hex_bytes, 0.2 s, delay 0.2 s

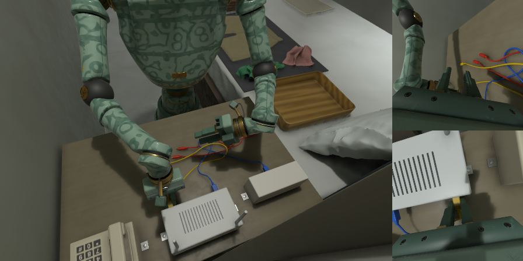R -71 657 181, 11 94 -31, -94 0 -35, 14. L 26 565 370, -91 42 -3, 42 91 1, 31. Base. Camera 702, 2 82 58, 100 -2 0

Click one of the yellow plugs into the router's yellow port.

80D7FF804800800800B907F88117F280D80754BB8E7FB7FF7FD
